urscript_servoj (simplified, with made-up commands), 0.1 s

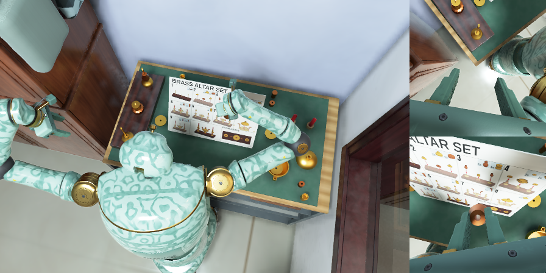R joints 128 72 -66 132 -121 137 3, 409 -297 309, 30 4 -95, 15 -99 1, 23. L joints 145 73 -66 114 -112 158 -71, 342 311 410, 13 -29 -95, -92 -39 -1, 58. Torso joints 165. Base. Camera -115 -197 1444, 35 0 -94, -6 -100 -2
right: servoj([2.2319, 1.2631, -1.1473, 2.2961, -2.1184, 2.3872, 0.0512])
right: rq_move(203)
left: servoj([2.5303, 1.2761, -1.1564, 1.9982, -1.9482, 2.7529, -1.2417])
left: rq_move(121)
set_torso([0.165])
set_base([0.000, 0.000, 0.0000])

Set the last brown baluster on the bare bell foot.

right: servoj([2.2068, 1.0719, -1.1163, 2.3082, -2.0971, 2.3577, 0.2519])
right: rq_move(253)
left: servoj([2.5324, 1.2768, -1.1565, 1.9969, -1.9483, 2.7547, -1.2434])
set_base([0.000, 0.000, -0.0003])
